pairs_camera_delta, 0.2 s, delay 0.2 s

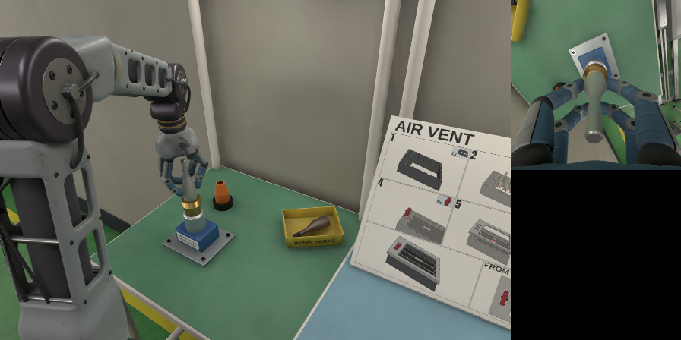R -168 32 882, 6 83 55, -82 36 -45, 26, tips 19 -22 146, 18 21 146, -18 6 140, -18 -6 141. Camera 684, -6 -83 -55

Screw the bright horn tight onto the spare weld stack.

position x=+16 y=-3 z=+1 rotation rx=+3.8 ry=+46.8 rz=+30.9 grip=-15 thumb thumb_x=+0 thumb_y=+20 thumb_z=-8 index index_x=+0 index_y=-27 index_z=-12 middle middle_x=+0 middle_y=-11 middle_z=-4 ring ring_x=+0 ring_y=+11 ring_z=-4
